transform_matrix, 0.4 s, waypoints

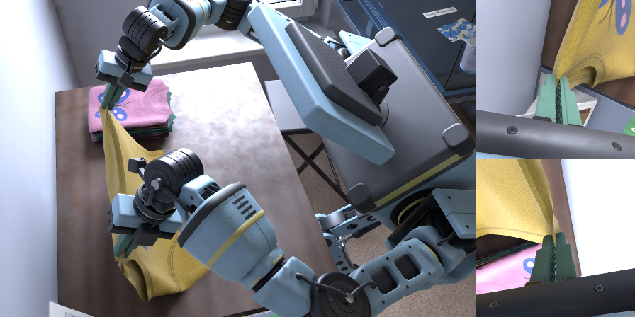R 682 -232 203, 52 1 -85, 85 1 52, 4. L 681 155 204, 52 1 -85, -85 0 -52, 4. Base. Camera 591 646 985, -15 -63 -76, -97 23 0
right matrix: -0.011 0.852 0.523 0.682 1.000 0.006 0.013 -0.232 0.008 0.523 -0.852 0.203; gripper: 0.004
left matrix: 0.007 -0.853 0.521 0.681 -1.000 -0.002 0.010 0.155 -0.007 -0.521 -0.853 0.204; gripper: 0.004
base: 0.000 0.000 0.000

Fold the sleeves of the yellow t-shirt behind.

right matrix: -0.014 0.751 0.660 0.697 1.000 0.006 0.015 -0.231 0.007 0.660 -0.751 0.257; gripper: 0.003
left matrix: 0.007 -0.753 0.658 0.697 -1.000 0.000 0.011 0.155 -0.009 -0.658 -0.753 0.257; gripper: 0.001
